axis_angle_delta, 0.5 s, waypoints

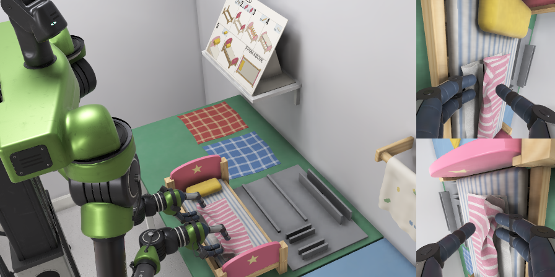R 373 -71 129, 72 1 -70, -69 -1 -72, 28, tips 0 -23 146, 12 22 147, -12 22 147. L 363 97 125, 72 1 -70, 70 1 72, 27, tips 0 23 145, 12 -21 147, -12 -21 147. Base. Camera 29 -986 1292, 27 74 -61, 91 -40 -8

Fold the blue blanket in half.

right position: 0.3 0.0 0.5; gripper: 2.8; thumb: 0.0 0.0 0.0; index: 0.0 0.0 0.0; middle: 0.0 0.1 0.0
left position: 0.6 0.0 0.7; rotation: -0.27 -0.95 0.12 0.1; gripper: 2.8; thumb: 0.0 0.0 0.0; index: 0.0 0.0 0.0; middle: 0.0 -0.1 0.0
base: 0.0 0.0 0.0
